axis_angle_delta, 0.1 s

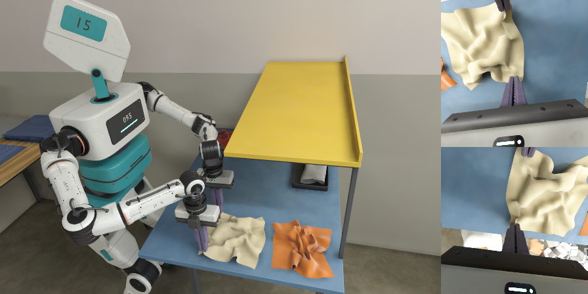R 509 -208 39, 2 0 -100, 99 11 1, 2. L 492 -32 41, 2 0 -100, -99 -11 -2, 2. Base. Camera 887 -815 841, -36 77 -52, 92 37 -9

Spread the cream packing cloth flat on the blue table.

right position: -1.1 0.8 1.9; rotation: 0.04 -1.00 -0.02 2.1; gripper: 0.0
left position: -1.1 1.1 1.9; rotation: 0.15 -0.99 -0.03 2.1; gripper: 0.4
base: 0.0 0.0 0.0
